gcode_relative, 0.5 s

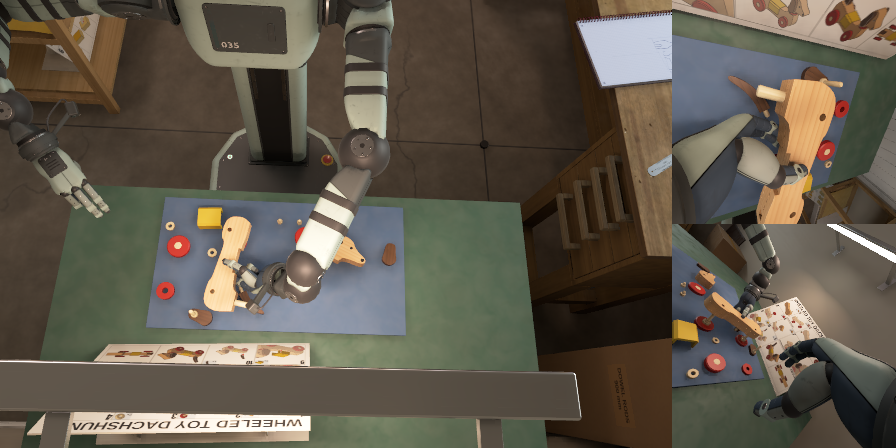R 420 -288 187, 26 22 -94, 72 60 34, 62, tips 13 2 104, 20 77 105, 5 76 105, -9 34 55. L 519 -40 73, -50 -86 -13, -20 -4 98, 28, tips 14 -17 105, 19 -59 106, 6 -56 104, -8 -36 47. Base. Camera 755 123 1065, -32 6 -95, -1 100 6

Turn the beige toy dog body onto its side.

T1 G91 G1 X0.0 Y0.0 Z0.0 A0.0 B0.0 C0.0 S62.2
T2 G91 G1 X-0.5 Y0.4 Z13.8 A0.1 B-0.5 C0.0 S13.4
